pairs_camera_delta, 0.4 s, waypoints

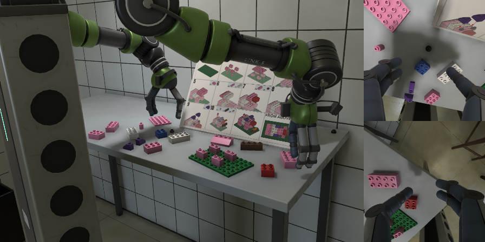R 273 83 776, 6 95 31, 4 31 -95, 42, tips 0 -30 146, 12 29 146, -12 29 147. L -56 -29 1128, 2 95 32, 87 14 -47, 80, tips 0 49 146, 12 -48 146, -12 -48 147. Base. Camera 1138, -6 -95 -31

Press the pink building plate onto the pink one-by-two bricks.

R: position x=+0 y=+0 z=+0 rotation rx=+0.1 ry=+0.1 rz=-0.1 grip=-1 thumb thumb_x=+0 thumb_y=+0 thumb_z=-1 index index_x=+0 index_y=+0 index_z=+0 middle middle_x=+0 middle_y=+1 middle_z=+0 | L: position x=-22 y=-20 z=+106 rotation rx=-1.7 ry=-35.5 rz=-12.1 grip=+1 thumb thumb_x=+0 thumb_y=+0 thumb_z=+0 index index_x=+0 index_y=+0 index_z=+0 middle middle_x=+0 middle_y=+0 middle_z=+0 | base forward=+0 left=+0 turn_left=+0.0
